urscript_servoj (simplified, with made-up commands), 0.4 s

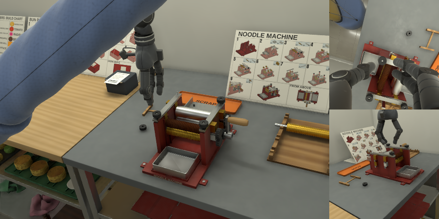R joints 16 125 -19 125 -69 26 137, 438 -642 246, 1 0 -100, 95 -30 1, 40, tips 0 -32 177, 15 30 178, -15 30 178. Torso joints 661. Base. Camera -506 -666 760, 85 -1 -52, -7 -99 -11
servoj([0.2808, 2.1796, -0.3369, 2.1791, -1.2053, 0.4620, 2.3834])
rq_move(188)
set_thumb([0.000, -0.032, 0.177])
set_index([0.015, 0.030, 0.178])
set_middle([-0.015, 0.030, 0.178])
set_torso([0.661])
set_base([0.000, 0.000, 0.0000])

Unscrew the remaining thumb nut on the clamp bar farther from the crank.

servoj([0.2968, 2.1793, -0.3874, 2.1974, -1.1768, 0.4352, 2.5025])
rq_move(189)
set_index([0.015, 0.031, 0.178])
set_base([0.000, 0.000, -0.0002])
